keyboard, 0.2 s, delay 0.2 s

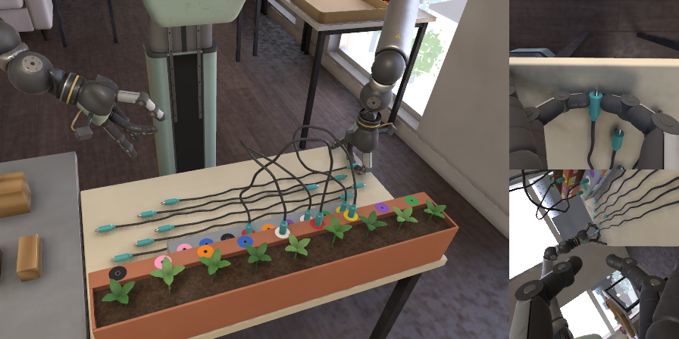R -177 471 697, 89 45 8, -45 86 24, 27, tips 0 -23 145, 23 101 131, 0 21 147, -23 102 130. L 329 710 877, 0 100 2, 28 2 -96, 8, tips 0 15 128, 23 -96 135, 0 -11 130, -23 -96 135. Base. Camera 711, 4 64 77, 100 -7 0

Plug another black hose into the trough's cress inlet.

R> d20 w14 L> a4 r10 s1 e1 j1 x8 thumb 0 -3 -2 middle 0 4 -3
